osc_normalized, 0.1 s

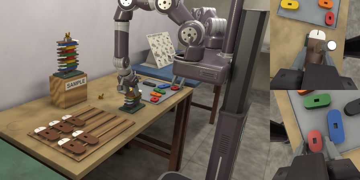R 286 -322 811, 12 53 -84, 97 -24 -1, 57. L 354 138 880, 0 -53 -85, -100 -1 0, 49. Base. Camera -276 1169 1347, 48 -80 -35, -84 -53 7

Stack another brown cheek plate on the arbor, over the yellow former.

[0.000, 0.000, 0.000, 0.000, 0.000, 0.000, -0.21, 0.000, 0.000, 0.000, 0.000, 0.000, 0.000, 0.17, 0.000, 0.000, 0.000]
